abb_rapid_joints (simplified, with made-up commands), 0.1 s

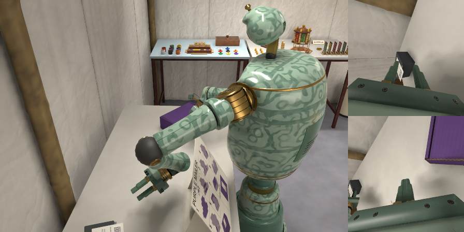R joints 39 25 -60 105 61 -73 72, 443 6 135, 32 53 -78, 28 -84 -46, 0. L joints 63 63 -123 118 62 -141 114, 297 488 113, 33 85 -41, -24 -34 -91, 38. Torso joints 419. Base. Camera -403 1007 982, 59 -63 -51, -74 -67 -3
T_ROB_R: MoveAbsJ [38.7,24.9,-60.1,105.2,60.7,-72.9,71.6], v10, fine, tool0;
T_ROB_R: g_MoveTo 0.0;
T_ROB_L: MoveAbsJ [62.6,63.4,-123.0,118.1,61.6,-140.8,113.6], v10, fine, tool0;
T_ROB_L: g_MoveTo 38.3;
Set_torso [418.7];
Set_base [0.0,0.0,0.0];

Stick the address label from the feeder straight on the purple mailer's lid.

T_ROB_R: MoveAbsJ [38.7,24.9,-60.1,105.2,60.7,-73.0,71.6], v10, fine, tool0;
T_ROB_R: g_MoveTo 0.2;
T_ROB_L: MoveAbsJ [57.6,65.9,-124.0,114.6,62.9,-146.1,123.2], v300, fine, tool0;
